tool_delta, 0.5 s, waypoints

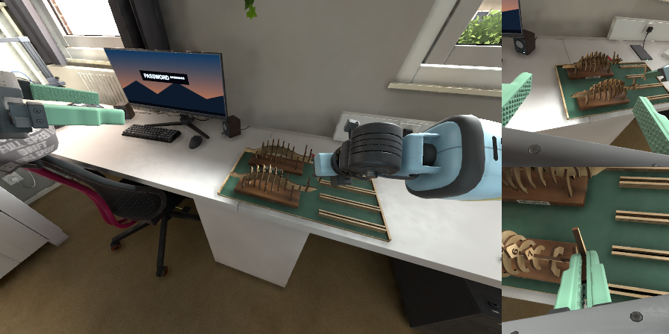R 203 325 351, 0 80 60, 100 -1 0, 5. L -238 99 263, 60 37 71, 76 0 -65, 110. Base. Camera 1182, 0 65 76, 100 0 0

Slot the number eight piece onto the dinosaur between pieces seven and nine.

R499457528479500529495 L500500500
